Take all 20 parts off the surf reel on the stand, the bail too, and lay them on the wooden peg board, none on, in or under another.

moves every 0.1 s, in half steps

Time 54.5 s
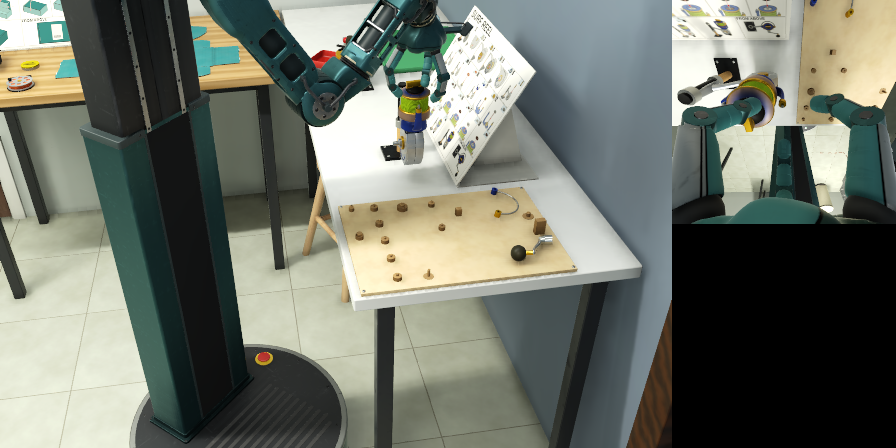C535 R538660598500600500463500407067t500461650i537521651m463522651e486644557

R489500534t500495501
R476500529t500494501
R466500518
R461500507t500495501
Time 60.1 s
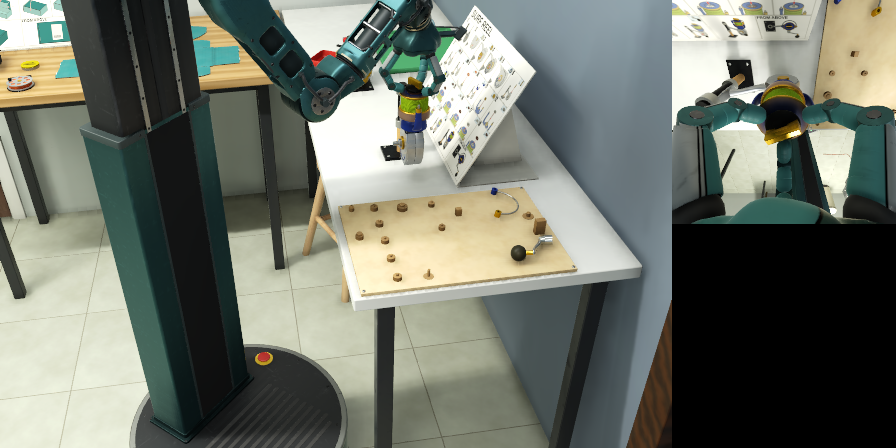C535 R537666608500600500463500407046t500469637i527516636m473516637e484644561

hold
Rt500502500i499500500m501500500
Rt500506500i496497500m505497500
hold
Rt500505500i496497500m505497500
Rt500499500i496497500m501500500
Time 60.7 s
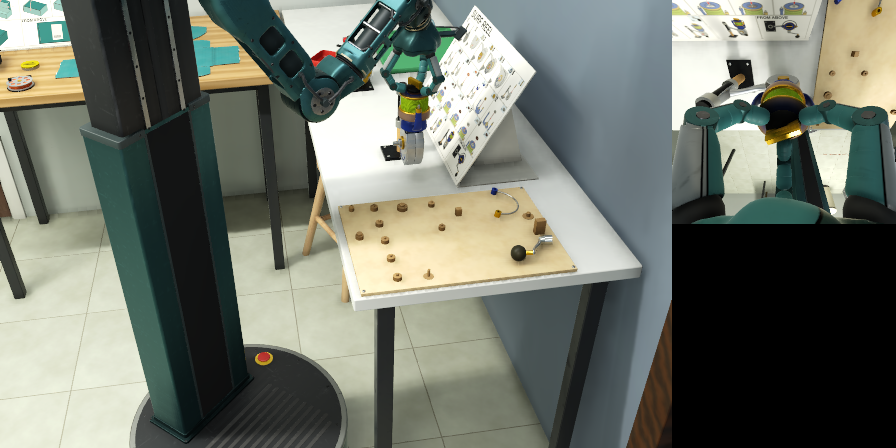C535 R537666608500600500463500407038t500473637i524514637m476514637e484644561

Ri496497500
Rt500499499i499500500m502499499
Rt500503498i497498498m505497497
Rt500506497i495497496m508495496
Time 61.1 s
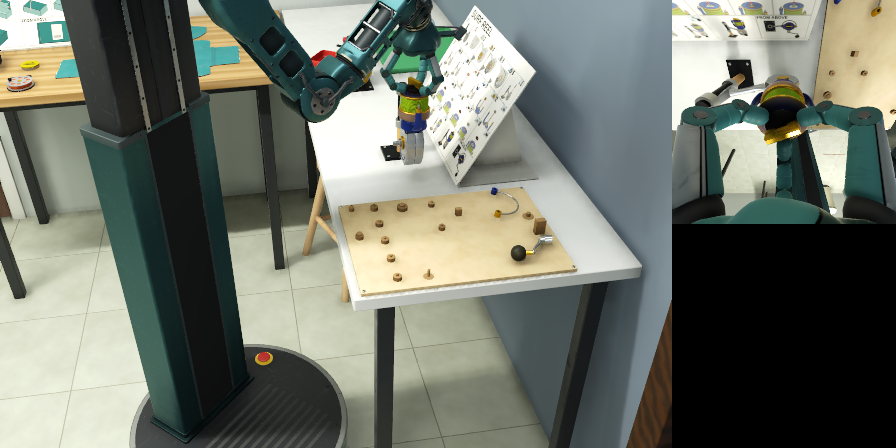C535 R537666608500600500463500407037t500472637i522512637m476514637e484644561

hold
Rm506496497
Rm506496497
Rm506496497
Rm506496497
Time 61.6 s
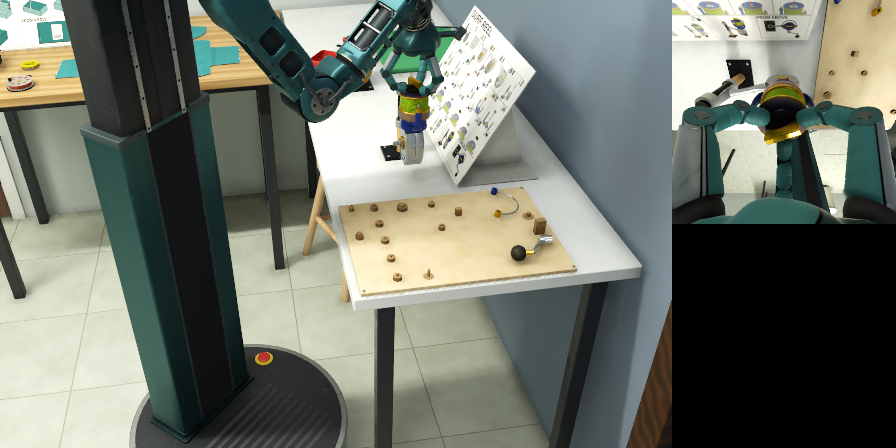C535 R537666608500600500463500407034t500474636i521512636m478513636e484644561

R500496500
R500492500
R500486500
R500482500
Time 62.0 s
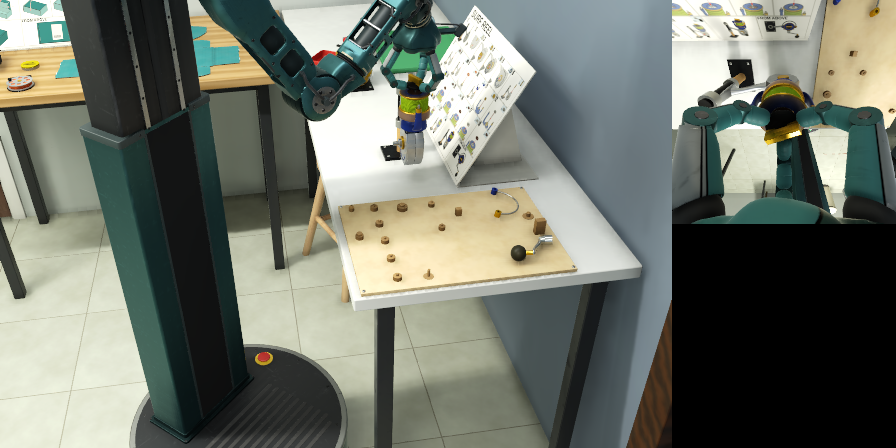C535 R537664608500600500463500407034t500474636i521512636m478513636e484643561

R504472495
R510460490499500503500
R526472478499502506500
R545498460499504506500t500504499i496497498m506495497
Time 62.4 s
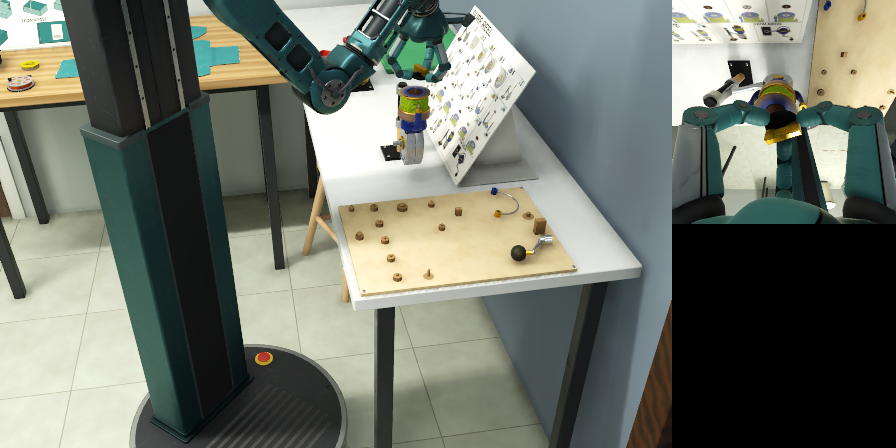C535 R540658605498600500462499407034t500474636i521512636m478513636e489640562

R556530447499506506500i496497498m506495497
R558552443499508503500i496497498m506495497
R552570445499508503500t500504498i496496498m505495497
R546578450499508503500i495496497m506494496
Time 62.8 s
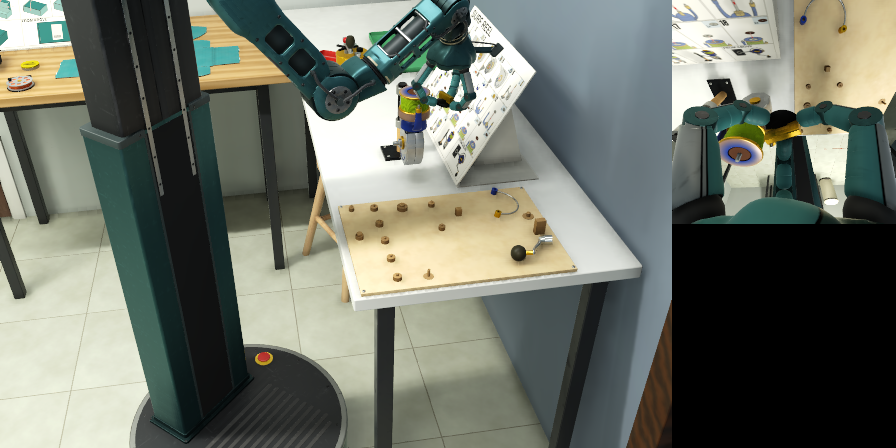C535 R552670593494600499457497410034t500474636i521512636m478513636e493640556

R537580455500508500500t500505497i494495496m507494495
R532580461500508500500t500506497i493495496m508493495
R527578465500506500500i493495496m508493495
R525574469501506497500i493495496m508493495
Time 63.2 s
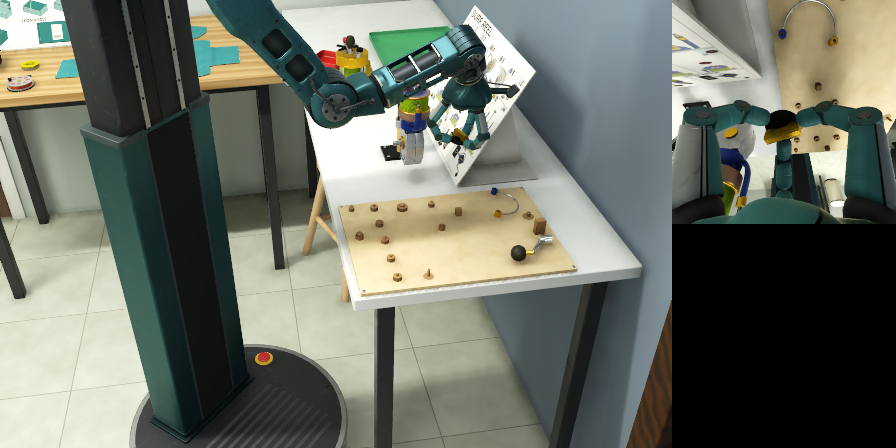C535 R559688585493600500453497412034t500474636i521512636m478513636e493641551

R520570472499506496500i494495496m508493495
R518566476499506496500i494495496m508493495
R517560479499504496500i494495496m508493495
R515556483500504493500i494495496m507493495
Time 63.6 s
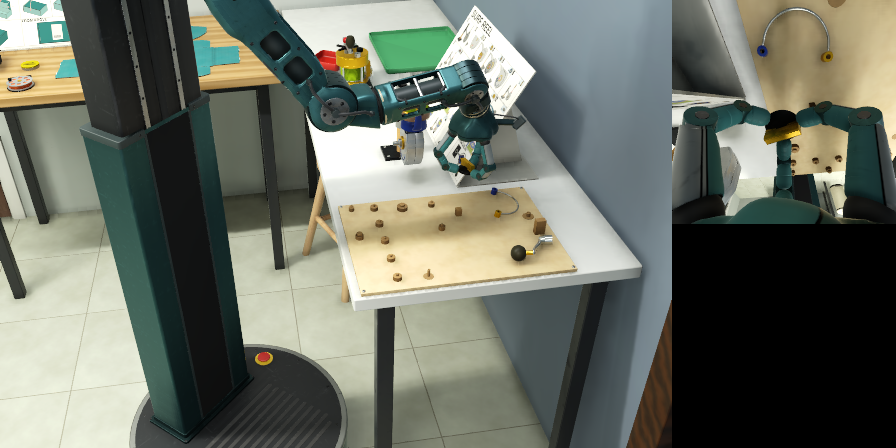C535 R563702580496600500449498414034t500474636i521512635m478513636e492642548

R512550485i494495496m507493495
R508548487499502496500i494495496m507493495
R506542491499502496500t500505497i495495497m506493496
R504538495t500504498i497496498m505495497
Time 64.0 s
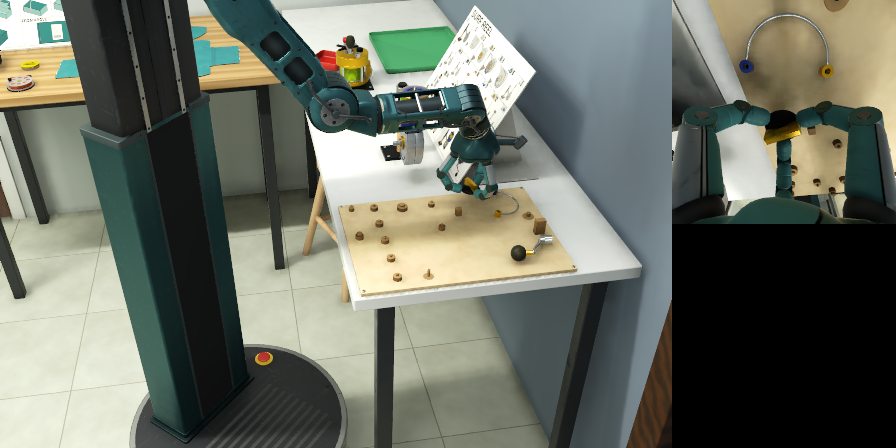C535 R565712577499600499448499415034t500474636i521512635m478513636e493642548

R501534497501500497500i497496498m505495497
R500528500i497496498m505495497
R500522500i496496498m505494497
R500516500i496496498m505494497
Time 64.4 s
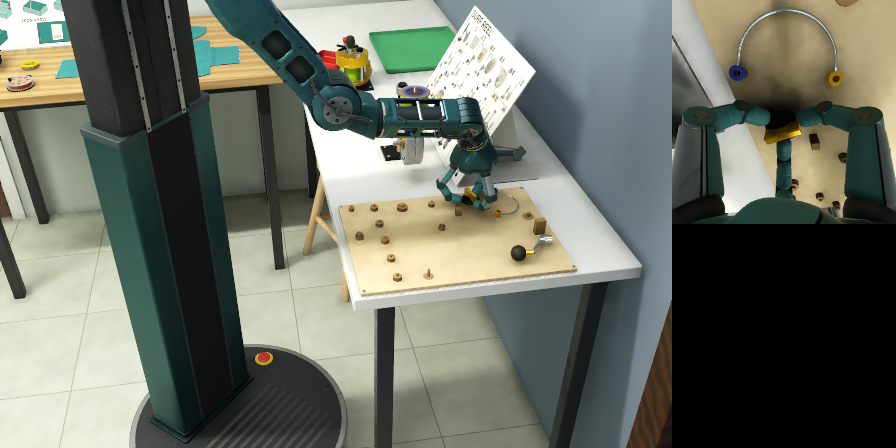C535 R565718577500600500448500415034t500474636i521512636m478513636e494641548

R500512500i496496498m505494497
Ri496496497m505494497
R500500500i496496497m505494497
Ri496496497m505494497
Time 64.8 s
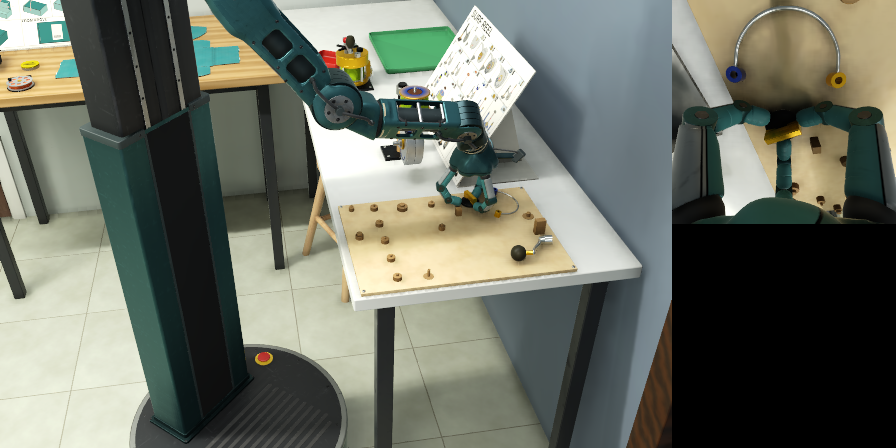C535 R565719577500600500448500415034t500474636i521512636m478513636e495641548

Ri497496498m504495497
Rt500502499i498498499m502497499
R500498500t500499500i500500501m501500500
Ri501500500m499500500
R500498500t500498500i501501500m499501500
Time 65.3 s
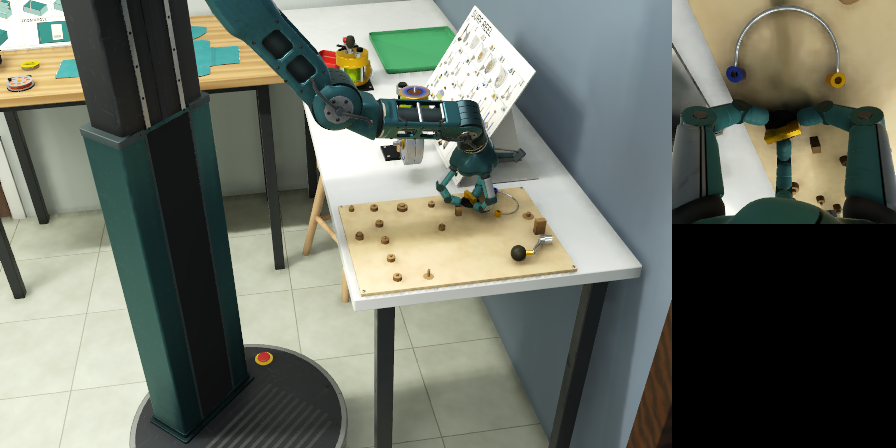C535 R565718577500600500448500415036t500473636i522513637m477513637e494641548

Rt500498499i502501499m498501499
Rt500497500i503502500m497502500
R500492500t500494504i508505505m493504505
R500480500t500490511i513507513m489507513
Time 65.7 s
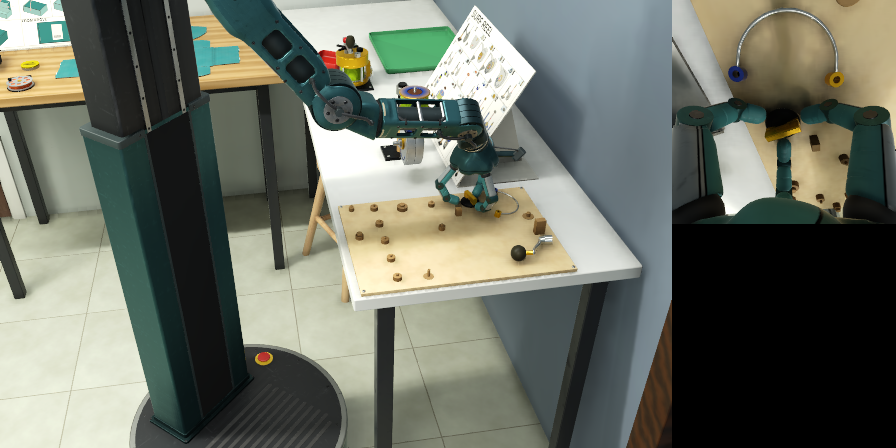C535 R565717577500600500448500415048t500467638i528516639m471516639e494641548

R499466498t500485515i512507513m488507513
R499454498t500483511i516509510m485509510
R498446501499496498500t500482506i516509505m485509505
R497442499496488493500t500483501i517510502m484509502
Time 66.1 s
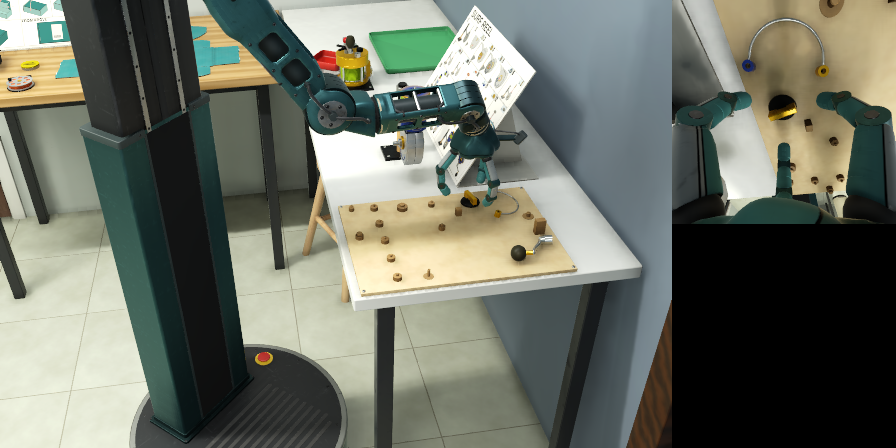C535 R565707577502600499450500414092t500446652i547527652m453527652e492643547

R494450499492478488500t500481501i517510501m484509501
R492466498489468483500t500481500i516509500m484509500
R489474498485462478500t500481500i516509500m484509500
R488474496483458475500t500485500i513508500m486508500
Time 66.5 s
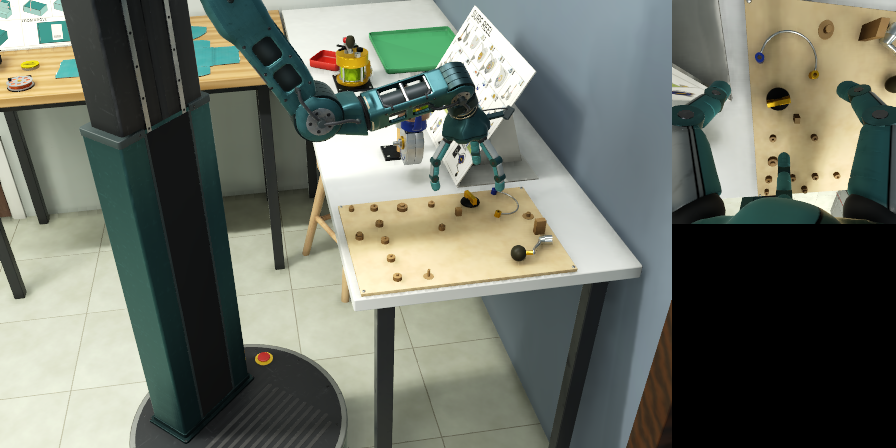C535 R563699576517598492472497404139t500422653i567539653m433539653e486646547

R484474494482456474500t500491500
R481474494482454474500m496502500
R478474493482454474500
R476474492482456474500
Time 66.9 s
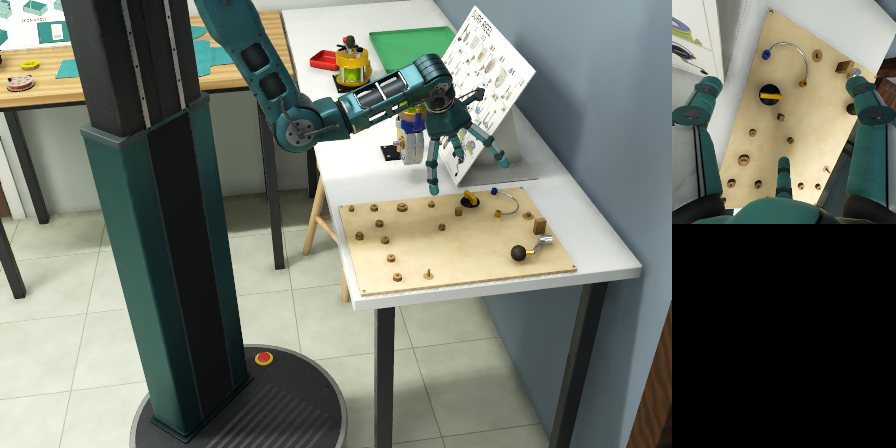C535 R560693575540591489504486401148t500416653i573542653m427542653e477650545

R473476492482456474500
R469476494483456475500
R467476498483456475500
R464476500482454474500
